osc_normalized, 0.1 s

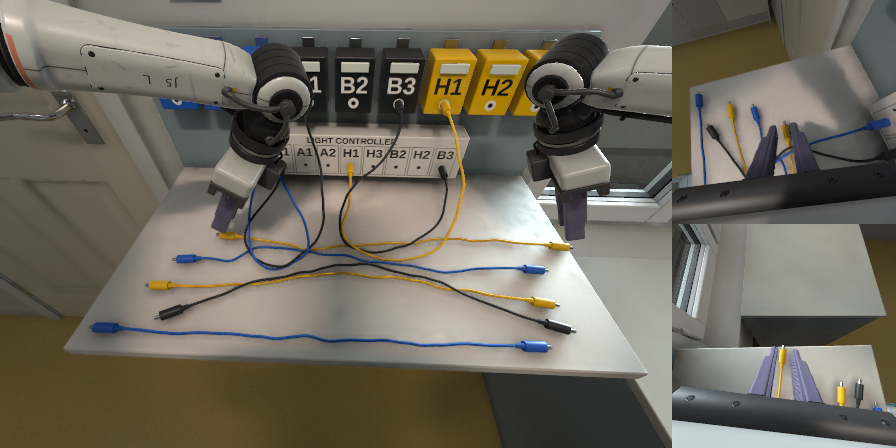R 498 -358 59, -7 -49 -87, -99 14 0, 23. L 482 213 57, 5 49 -87, 99 -10 0, 23. Base. Camera 150 5 406, 69 4 -73, 6 -100 0

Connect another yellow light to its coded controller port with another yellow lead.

[0.000, 0.000, 0.000, 0.000, 0.000, 0.000, 0.64, 0.000, 0.000, 0.000, 0.000, 0.000, 0.000, 0.64, 0.000, 0.000, 0.000]
